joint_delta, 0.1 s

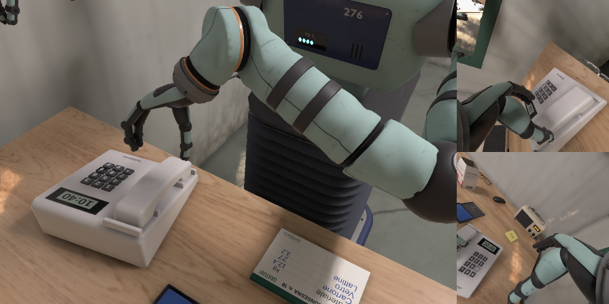R joints 157 102 -111 121 -113 89 -158, 497 -301 314, 0 0 -100, 100 0 0, 81, tips 13 -10 103, 18 89 104, 3 90 105. L joints 90 23 -53 105 82 -94 40, 488 -123 138, 26 6 -96, -25 97 0, 64, tips 13 -1 105, 18 -77 105, 3 -77 105. Torso joints 115. Camera 797 179 513, -64 -38 -67, -53 85 3

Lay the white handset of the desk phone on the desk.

L494495498488499513465499t500499500i500500500m500500500
